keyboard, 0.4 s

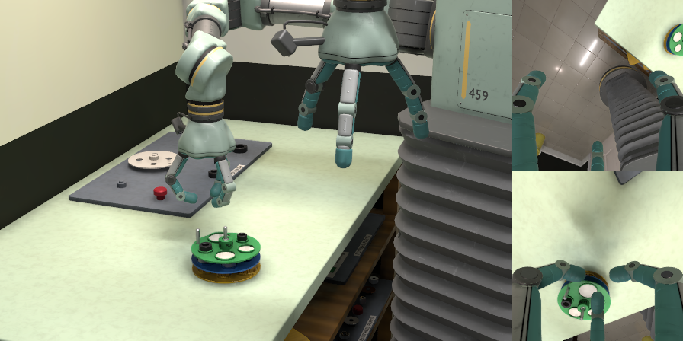R -88 548 1346, -1 100 0, 99 1 12, 35, tips 0 -26 132, 22 13 132, -22 12 133. L 115 308 963, 0 100 0, -70 0 72, 142, tips 0 82 147, 71 -41 147, -71 -41 147. Base. Camera 1430, 0 34 94, 100 1 0

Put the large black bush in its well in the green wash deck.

R> d1 f9 w97 q4
